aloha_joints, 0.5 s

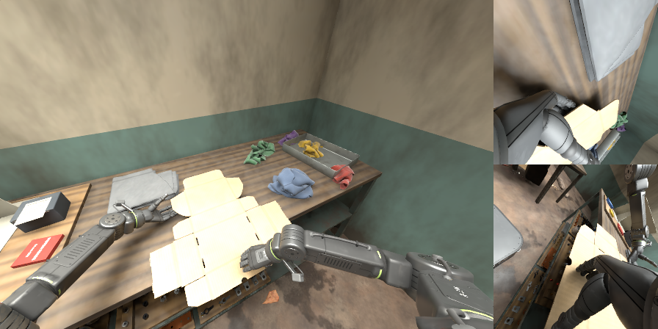R joints 27 52 -60 123 53 -55 -33, 375 -114 800, 24 -10 -97, 5 99 -9, 81, tips 13 -11 103, 18 89 104, 3 90 105, -11 90 102, -24 88 86. L joints 47 39 -59 59 133 -36 83, 665 188 879, 49 -84 22, -28 9 95, 81, tips 13 11 103, 18 -89 104, 3 -90 105, -11 -90 102, -24 -88 86. Torso joints 726. Base. Head -13 36. Camera 139 -19 1412, 79 -18 -59, -22 -97 0
[0.815, 0.679, -1.022, 1.030, 2.317, -0.635, 1.452, 1.00, 0.013, 0.011, 0.103, 0.018, -0.089, 0.104, 0.003, -0.090, 0.105, -0.011, -0.090, 0.102, -0.024, -0.088, 0.086, 0.472, 0.912, -1.040, 2.148, 0.917, -0.954, -0.579, 1.00, 0.013, -0.011, 0.103, 0.018, 0.089, 0.104, 0.003, 0.090, 0.105, -0.011, 0.090, 0.102, -0.024, 0.088, 0.086, 0.726, 0.000, 0.000, 0.000, -0.225, 0.629]

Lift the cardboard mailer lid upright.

[0.713, 0.523, -0.827, 0.900, 2.440, -0.697, 1.196, 1.00, 0.013, 0.011, 0.103, 0.018, -0.089, 0.104, 0.003, -0.090, 0.105, -0.011, -0.090, 0.102, -0.024, -0.088, 0.086, 0.575, 0.854, -1.018, 2.129, 0.959, -0.979, -0.651, 1.00, 0.013, -0.010, 0.103, 0.018, 0.089, 0.104, 0.003, 0.090, 0.105, -0.011, 0.090, 0.102, -0.024, 0.088, 0.086, 0.726, 0.000, 0.000, 0.000, -0.225, 0.629]
